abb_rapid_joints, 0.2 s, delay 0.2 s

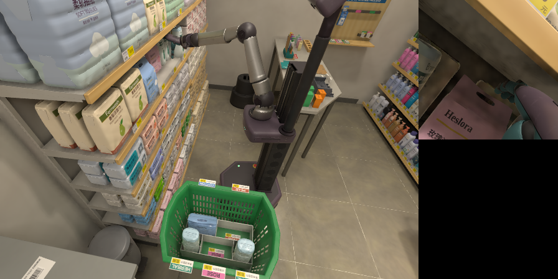R joints 47 31 9 76 -80 -27 69, 674 -369 1228, 69 -13 -71, 70 -14 70, 96, tips 16 -30 112, 21 123 113, 4 124 114, -13 125 110, -29 120 89. Torso joints 683. Base. Camera 381 964 1702, -1 -72 -69, -100 0 2
MoveAbsJ [47.3,31.3,9.3,75.9,-80.1,-27.4,69.4], vmax, fine, tool0;
g_MoveTo 96.0;
Set_thumb [15.6,-30.1,112.5];
Set_index [21.3,123.2,112.6];
Set_middle [4.3,124.0,113.8];
Set_ring [-12.9,125.0,110.2];
Set_little [-29.3,120.2,89.1];
Set_torso [682.8];
Set_base [0.0,0.0,0.0];

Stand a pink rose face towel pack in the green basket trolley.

MoveAbsJ [41.6,39.9,7.8,62.3,-86.7,-22.3,77.8], vmax, fine, tool0;
Set_thumb [15.5,-29.4,112.5];
Set_index [20.6,123.0,113.0];
Set_middle [4.3,123.3,113.7];
Set_ring [-12.8,125.0,110.3];
Set_little [-29.2,120.4,89.1];
Set_base [-0.1,0.0,0.0];
